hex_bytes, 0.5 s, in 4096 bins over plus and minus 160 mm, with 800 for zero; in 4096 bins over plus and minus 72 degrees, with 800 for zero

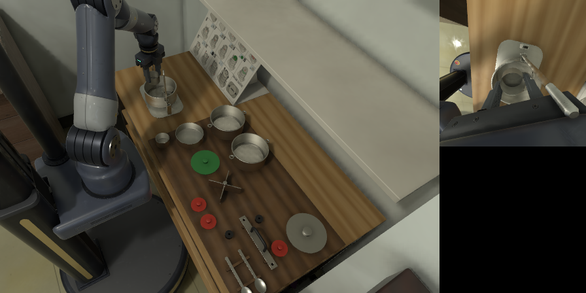R -211 801 931, 0 100 1, 57 0 82, 48. Base. Camera 907, 5 80 59, 100 -7 0

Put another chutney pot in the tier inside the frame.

7FA7FA973800800800A70800800800
